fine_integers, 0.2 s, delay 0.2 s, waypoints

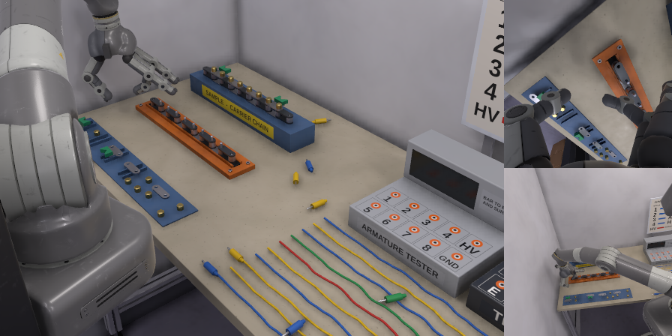R 599 489 874, 4 -6 -100, 61 -79 7, 53, tips 0 -42 168, 30 125 157, 0 34 160, -30 125 157. Camera -289 -621 1557, 65 52 -55, 61 -79 -3
59903,48911,87365,29086,9936,370,5299,0,-4208,16793,3034,12454,15693,0,3420,16025,-3034,12486,15689

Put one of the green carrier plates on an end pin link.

57580,50277,87315,30055,6756,189,4791,0,-3629,16032,3034,12370,15779,0,3287,15977,-3034,12414,15733
